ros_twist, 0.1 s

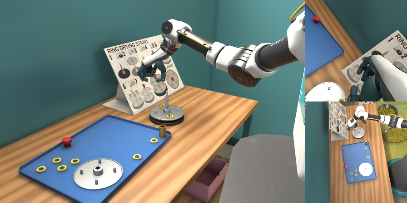R 532 -557 148, -1 0 -100, 98 20 -1, 18, tips 17 24 107, 17 70 108, 6 43 75, -10 40 66, -22 39 60. Base. Camera 137 380 502, 36 -85 -39, -92 -39 0

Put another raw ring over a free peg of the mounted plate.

twist: {linear: {x: 0.107, y: 0.188, z: -0.060}, angular: {x: -0.02, y: 0.00, z: 0.34}}
gripper: {position: 0.018}
thumb: {thumb_x: 0.000, thumb_y: 0.000, thumb_z: 0.000}
index: {index_x: 0.000, index_y: 0.000, index_z: 0.000}
middle: {middle_x: 0.000, middle_y: 0.000, middle_z: 0.000}
ring: {ring_x: 0.000, ring_y: 0.000, ring_z: 0.000}
little: {little_x: 0.000, little_y: 0.000, little_z: 0.000}
cmd_vel: {linear: {x: 0.000, y: 0.000}, angular: {z: 0.00}}
